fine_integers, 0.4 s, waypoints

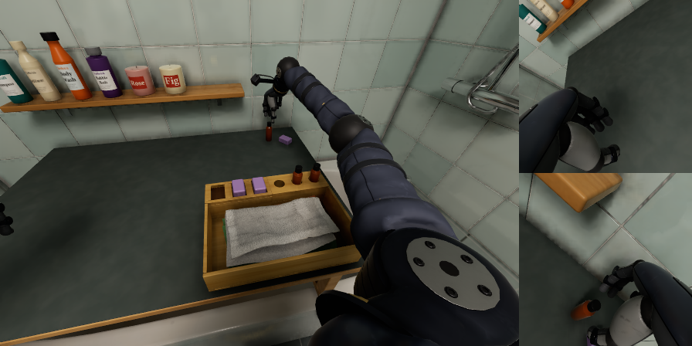R 688 -573 121, 0 0 -100, 92 -38 0, 49, tips 15 15 125, 24 79 125, 6 79 125, -10 40 66, -22 39 59. L 502 163 192, 0 1 -100, -97 23 0, 26, tips 14 -26 124, 21 -68 125, 4 -68 125, -13 -68 122, -28 -70 109. Base. Head -39 40. Camera 116 -54 466, 59 -48 -64, -63 -78 0
68783,-57346,12134,-26070,-17463,-43,4907,1512,1490,12451,2378,7920,12544,605,7874,12534,-996,4021,6583,-2155,3932,5928,50168,16316,19207,-19450,24633,126,2632,1445,-2646,12441,2131,-6782,12507,367,-6774,12515,-1280,-6814,12169,-2757,-7006,10929,0,0,0,-6808,7006

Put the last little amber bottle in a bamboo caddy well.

69840,-58138,11226,-26148,-17480,-62,4868,1508,1541,12449,2379,7883,12537,600,7859,12535,-998,4024,6562,-2093,3940,5866,50146,16310,19218,-19451,24640,128,2660,1471,-2694,12443,2126,-6704,12504,372,-6698,12509,-1275,-6738,12163,-2749,-6952,10931,6,0,5,-6806,7006
